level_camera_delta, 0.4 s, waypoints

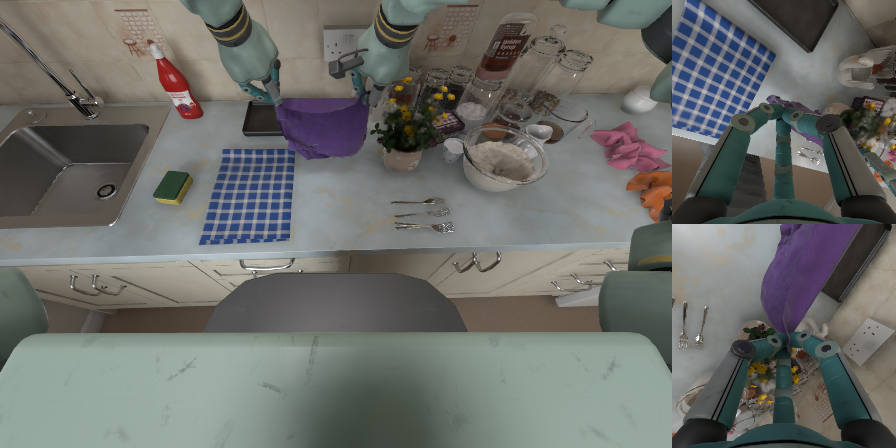R 64 311 479, -13 92 37, 3 -37 93, 0, tips 0 -3 146, 6 8 148, -6 3 149. L -128 309 480, 14 92 37, 39 -40 83, 0, tips 0 6 146, 10 -2 148, -4 -3 146. Base. Head 0 60. Camera 1485, 0 87 50, 100 0 0

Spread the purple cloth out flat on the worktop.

R504537500500500500556t500532474i461473457m542477455 L504538501500500500550t500469476i458521456m535522461 B500500500
